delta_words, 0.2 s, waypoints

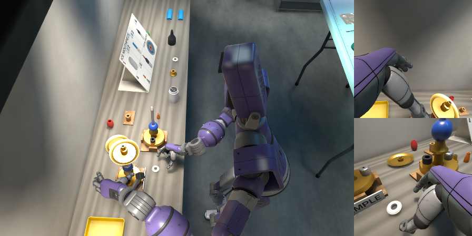R -43 1481 813, -49 78 -38, -60 0 80, 47, tips 15 4 124, 15 90 125, 6 43 74, -10 40 66. L -200 1047 514, -3 64 76, 100 0 4, 96, tips 15 12 123, 21 -106 124, 4 -106 125, -13 -107 122. Base. Camera 1522, 1 81 59, 100 -2 0

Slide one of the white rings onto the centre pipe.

R left 12 down 9 near 7 tipaway 0 close 9t500509500i500492500m500500500r500500500 L right 0
